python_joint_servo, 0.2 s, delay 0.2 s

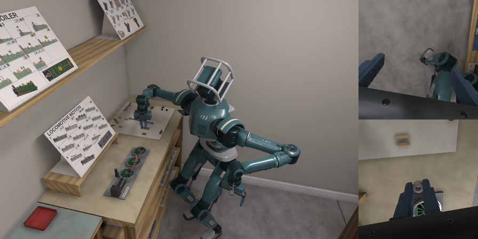R joints 71 74 -57 127 -85 105 1, 340 -302 124, -1 0 -100, -79 61 1, 16. L joints 90 122 -100 141 -98 84 -135, 189 420 33, 0 0 -100, 42 -91 0, 110. Torso joints 354. Base. Camera 936 1023 1107, -47 -70 -54, -84 54 2
right.servo_j([1.234, 1.288, -1.000, 2.225, -1.482, 1.825, 0.011])
right.gripper.move(0.016)
left.servo_j([1.576, 2.131, -1.746, 2.469, -1.706, 1.466, -2.361])
left.gripper.move(0.110)
torso.move(0.354)
base.move(0.000, 0.000, 0.000)

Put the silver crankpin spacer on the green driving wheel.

right.servo_j([1.434, 0.890, -1.234, 1.980, -1.550, 1.813, -0.357])
right.gripper.move(0.007)
left.servo_j([1.575, 2.131, -1.749, 2.468, -1.709, 1.463, -2.362])
torso.move(0.355)
